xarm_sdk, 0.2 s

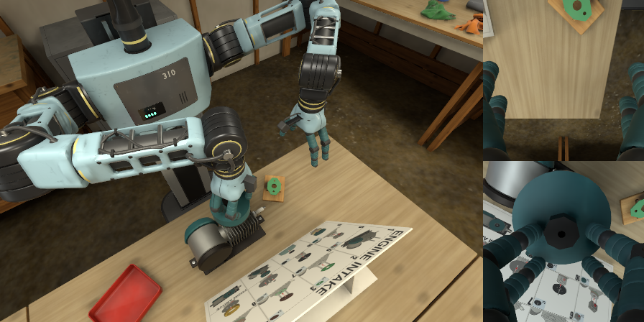R 461 15 231, 0 0 -100, -48 87 0, 38, tips 18 -27 131, 19 27 131, -19 26 131, -19 -26 131. L 410 264 215, -1 0 -100, -100 1 1, 112, tips 19 66 131, 19 -66 131, -19 -66 131, -19 66 131. Base. Camera 706 -87 723, -54 28 -79, 54 84 -7
right.set_servo_cartesian([461.0, 15.1, 230.8, 179.7, -0.1, -151.0])
right.set_gripper_position(285)
right.move_thumb(18.4, -26.7, 130.8)
right.move_index(18.6, 27.0, 131.3)
right.move_middle(-18.6, 26.4, 131.2)
right.move_ring(-18.6, -26.3, 131.1)
left.set_servo_cartesian([410.0, 264.5, 214.9, 179.7, 0.2, -90.4])
left.set_gripper_position(850)
left.move_thumb(18.6, 66.1, 131.0)
left.move_index(18.6, -66.1, 131.0)
left.move_middle(-18.6, -66.1, 131.0)
left.move_ring(-18.6, 66.1, 131.0)
base.move(0.0, 0.0, 0.0)

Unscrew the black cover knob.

right.set_servo_cartesian([463.2, 4.0, 230.2, 179.8, -0.1, -188.0])
right.set_gripper_position(284)
right.move_thumb(18.4, -26.5, 130.8)
right.move_index(18.6, 26.9, 131.3)
right.move_middle(-18.6, 25.8, 130.5)
right.move_ring(-18.6, -26.6, 131.2)
left.set_servo_cartesian([410.1, 264.5, 215.0, 179.7, 0.2, -90.4])
base.move(0.1, 0.0, 0.0)
